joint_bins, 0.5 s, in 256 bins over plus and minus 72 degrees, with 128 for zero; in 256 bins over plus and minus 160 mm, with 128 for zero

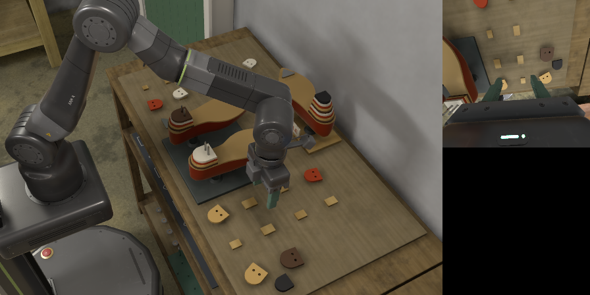R joints 34 40 70 0 71 -31, 486 -371 1015, -1 1 -100, -5 -100 -1, 61. Torso joints 467. Base. Camera 106 -909 1919, 29 59 -76, 90 -44 0

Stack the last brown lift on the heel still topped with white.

139 152 103 128 128 119 142 128 128 128 128
